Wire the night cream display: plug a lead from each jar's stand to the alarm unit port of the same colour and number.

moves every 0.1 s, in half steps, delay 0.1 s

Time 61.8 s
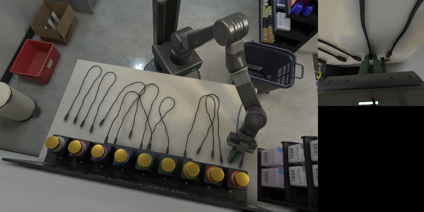C569 R584717266476571434594500466010e568639384

R496428547500494500500
R464438551500494500500
R426460541500494500500
R403482528500492500500
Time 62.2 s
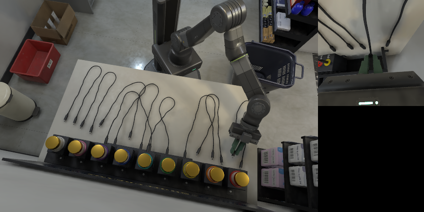C569 R581704274478571433595500469010e563631394

R396494521500492500500
R395498517500494500500
R395496517500494500500
R395496517500494502500
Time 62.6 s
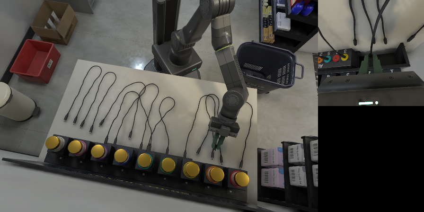C569 R559702279483571431597500475010e552625402

R395496517500494502500
R395498517500494500500
R399500514500494500500
R414512504500496500500
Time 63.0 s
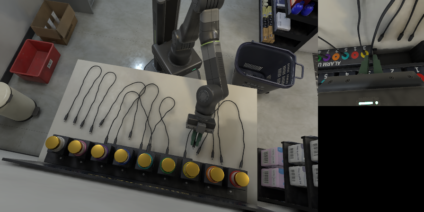C569 R537702282486571431598500480010e543623406

R435524492500496500500
R462528484
R484522486
R497512492
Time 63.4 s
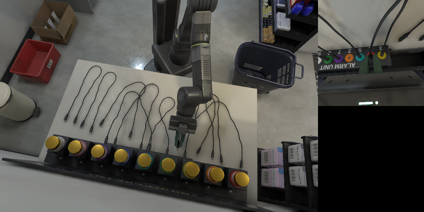C569 R522706280488571430599499483010e539624403

hold
hold
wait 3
R502498504
hold
